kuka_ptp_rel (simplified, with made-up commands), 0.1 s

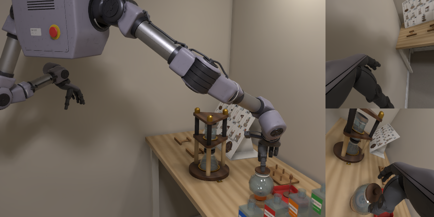R joints -12 57 59 105 -40 -66, 314 -667 172, 0 0 -100, 98 21 0, 72, tips 15 3 125, 24 90 125, 5 90 126, -11 40 66, -27 38 59. L joints -27 14 133 7 -68 10, 333 306 291, 0 -1 -100, -100 0 0, 96, tips 15 12 123, 26 -105 124, 5 -106 125, -16 -106 122, -40 -102 103. Torso joints 777. Base. Camera -827 -835 706, 85 45 -27, 47 -88 -1

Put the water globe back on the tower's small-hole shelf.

R: PTP_REL {A1 3.06, A2 -1.59, A3 -4.03, A4 -0.68, A5 -1.41, A6 -2.87}
R: GRIP(68.1)
R: SET_thumb({thumb_x -0.1, thumb_y 2.5, thumb_z 0.0})
R: SET_index({index_x -0.5, index_y -2.9, index_z 0.0})
R: SET_middle({middle_x 0.0, middle_y -2.6, middle_z 0.0})
